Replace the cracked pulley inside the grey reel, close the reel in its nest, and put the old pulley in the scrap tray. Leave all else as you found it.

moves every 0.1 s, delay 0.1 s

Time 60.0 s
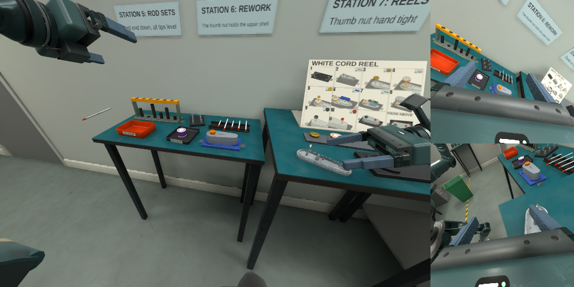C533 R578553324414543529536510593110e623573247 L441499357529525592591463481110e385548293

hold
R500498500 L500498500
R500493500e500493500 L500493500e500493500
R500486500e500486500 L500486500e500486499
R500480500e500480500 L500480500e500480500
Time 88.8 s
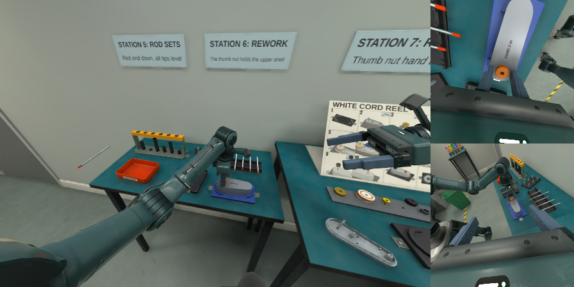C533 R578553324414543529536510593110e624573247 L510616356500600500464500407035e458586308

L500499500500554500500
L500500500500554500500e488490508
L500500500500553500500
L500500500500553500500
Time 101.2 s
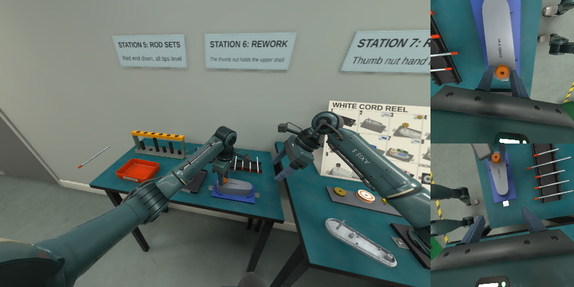C533 R556590346457590509520500598078e605568276 L510616356500600501433500426035e455583310

L500500500499555500500
L501499500499554500500
L500500500500554500500
L500500500500554500500
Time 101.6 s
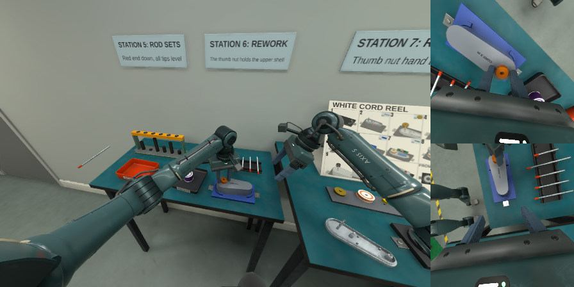C533 R556590346457590509520500598078e605568276 L510616356500600500400500496035e451579313

L500500500500554501500
L500499501500554501500e493488506
L500500500500554500500
L500500500500554500500
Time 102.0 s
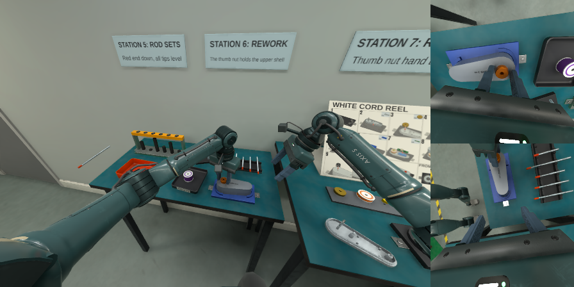C533 R556590346457590509520500598078e605568276 L510616356499600500427500568035e449574315

L500500500500554500500
L501499500500555500500
L500500500500543500500
L500500500500522500500
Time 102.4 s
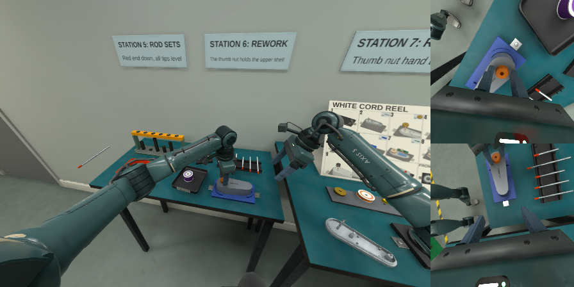C533 R556590346457590509520500598078e605568276 L510616356500600500492500600035e447571317

hold
L500500500
hold
L500500500500500500465
hold
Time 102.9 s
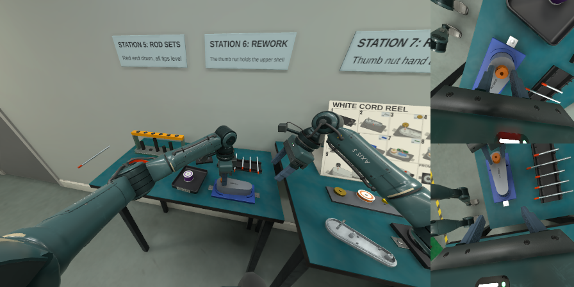C533 R556590346457590509520500598078e605568276 L510616356500600500497500600035e447571317

hold
hold
L500500500500488500500
L500500500500468500500
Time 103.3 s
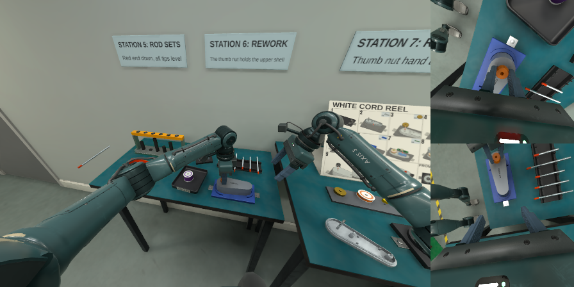C533 R556590346457590509520500598078e605568276 L510616356500600500496500600025e447572317

L500500500500454500500
L500500500500450500500e503505497
L500500500500449500500
L500500500500448499500
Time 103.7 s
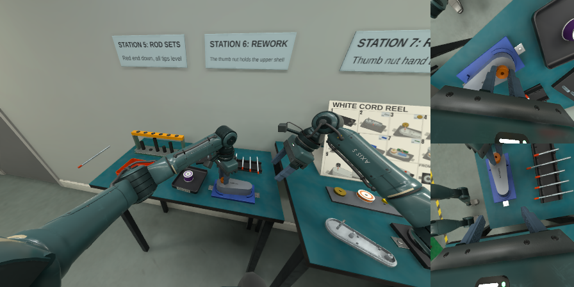C533 R556590346457590509520500598078e605568276 L510616356499600500436500577025e449574315

L500500500500448499500
L500500500500448499500
L500500500500448500500
L500500500500449500500
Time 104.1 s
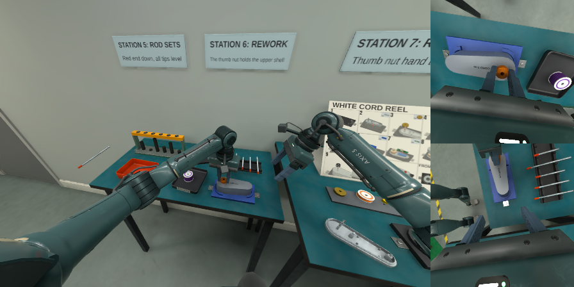C533 R556590346457590509520500598078e605568276 L510616356500600500401500512025e451579313

L499500500500449500500
L499500500500448500500e505508495
L499501500500448500500
L499501500500449500500
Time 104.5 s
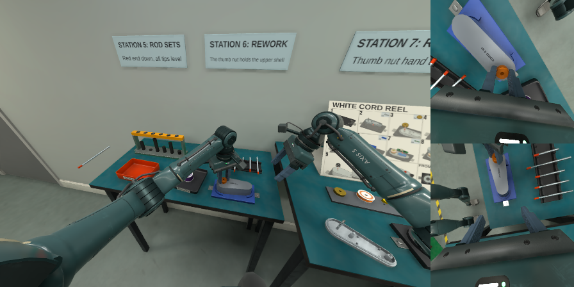C533 R556590346457590509520500598078e605568276 L510616356500600500420500440025e454582311

L499501500500449500500
L499501500500448500500
L499501500500448500500
L499501500500448501500e509507493
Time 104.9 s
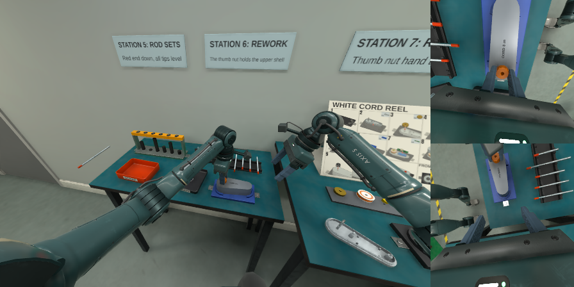C533 R556590346457590509520500598078e605568276 L510616356501600500482500402025e459586307

L499501500500460501500
L499501500500479501500
hold
hold
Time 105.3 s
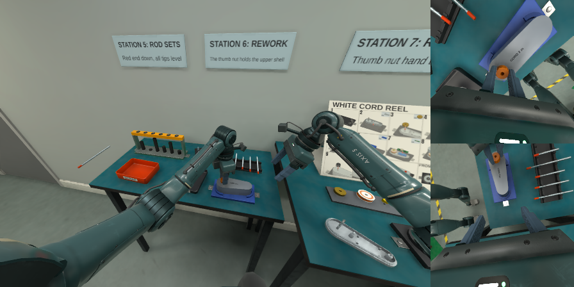C533 R556590346457590509520500598078e605568276 L511615356501600500528500404025e461587306

L499499500
L499498500
hold
hold
L499500501
L499502501
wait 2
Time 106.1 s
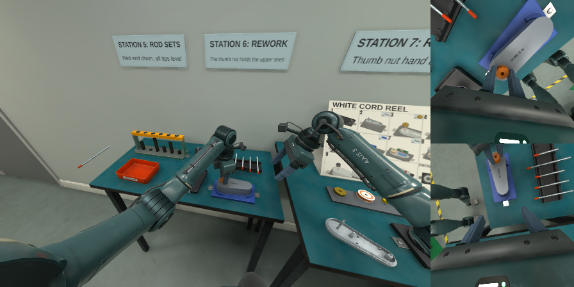C533 R555590346457590509520500598078e605568276 L511615356500600500529500404025e461587306

L499501500501501500510
hold
hold
hold
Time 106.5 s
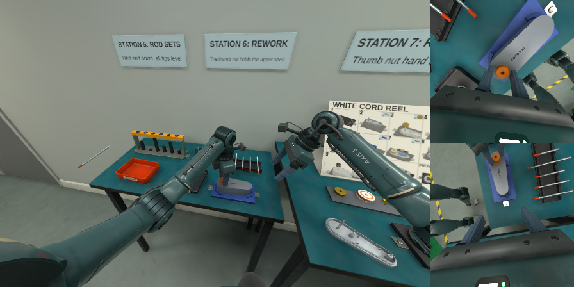C533 R556590346457590509520500598078e605568276 L510616356501600500528500404035e461587306

L500500500500504501500
L500500501500521501500
L500500501500540500500
L500499500500551500500
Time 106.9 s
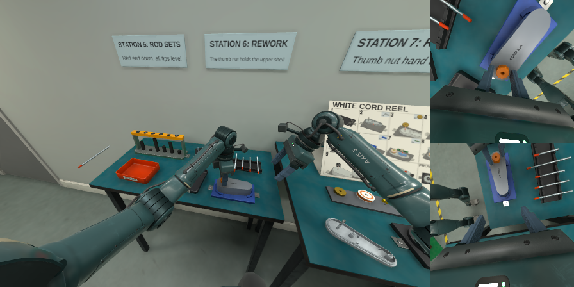C533 R556590346457590509520500598078e605568276 L510616356500600500499500400035e459586307

L501499500500553500500
L501500500499552500500e488489509
L500500500499552500500
L499500500500552500500
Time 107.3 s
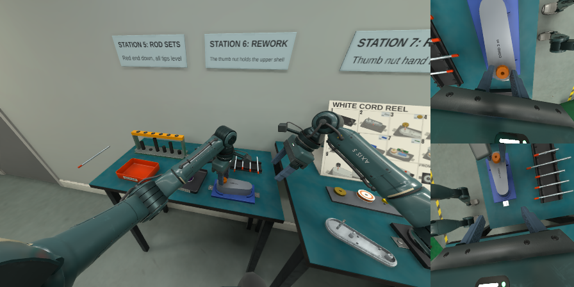C533 R556590346457590509520500598078e605568276 L510616356500600500430500428035e454582311

L500499500500553500500
L500500500500552500500
L500500500500552500500
L500500500500552500500
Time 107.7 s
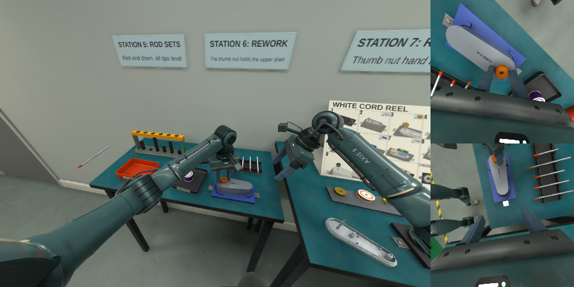C533 R556590346457590509520500598078e605568276 L510616356500600500400500497035e451579313

L500499500500552501500
L500500500500552501500
L500500500500553500500e493488506
L500500501500552500500
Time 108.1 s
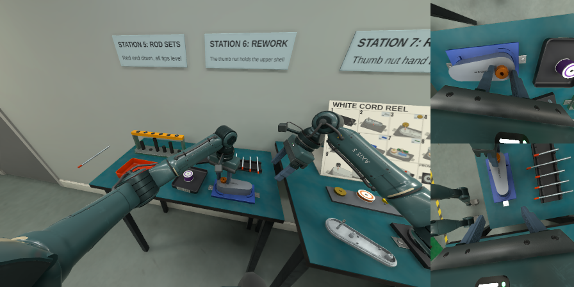C533 R556590346457590509520500598078e605568276 L510616356499600500425500567035e449575315

L500500500500553500500
L501500500500553500500
L500499500500548500500
L500500500500531500500
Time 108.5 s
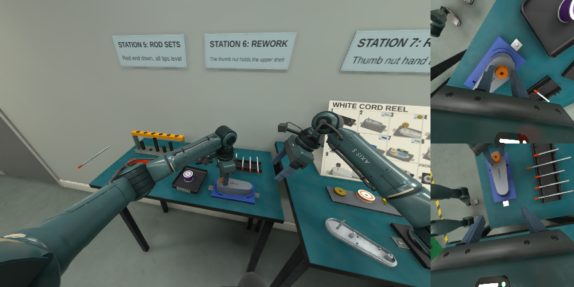C533 R556590346457590509520500598078e605568276 L510616356500600500491500600035e447571317

L500500500500512500500
L500500500
hold
L500500500500500500465
hold
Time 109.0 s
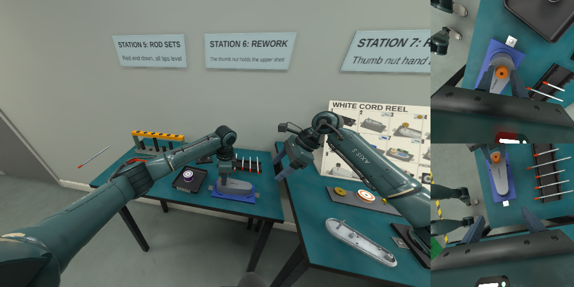C533 R556590346457590509520500598078e605568276 L510616356500600500501500600035e447571317

hold
hold
L500500500500496500500
L500500500500478500500
